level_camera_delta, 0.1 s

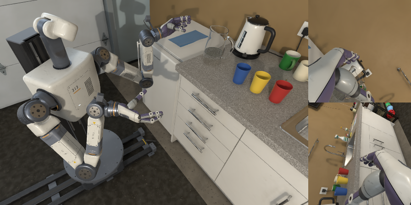R -6 552 532, 84 -16 53, 55 30 -78, 96, tips 15 -12 123, 21 106 124, 4 106 125, -13 107 122, -28 104 102. L 171 425 987, 93 -17 -34, -31 16 -94, 96, tips 15 12 123, 21 -106 124, 4 -106 125, -13 -107 122, -28 -104 102. Base. Camera 830, 0 72 69, 100 -1 0

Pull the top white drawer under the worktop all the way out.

R500500500500500500500 L500500500500500500500 B498496568
